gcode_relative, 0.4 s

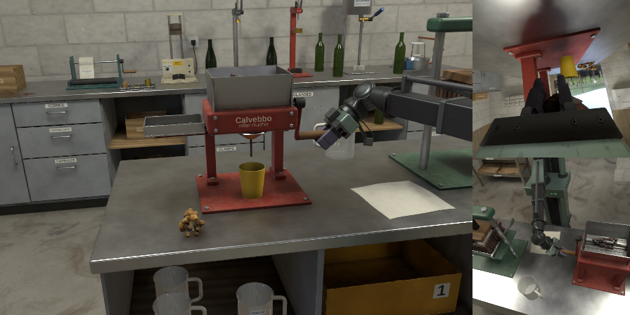R 703 348 136, 0 72 -69, -100 0 1, 23. Base. Camera -434 770 515, 93 -14 -34, -15 -99 -3

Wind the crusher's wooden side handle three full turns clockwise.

G91 G1 X-88.5 Y3.0 Z20.7 A8.5 B0.4 C-0.3 S0.4
M100 (base) 0.0 -0.1 0.0
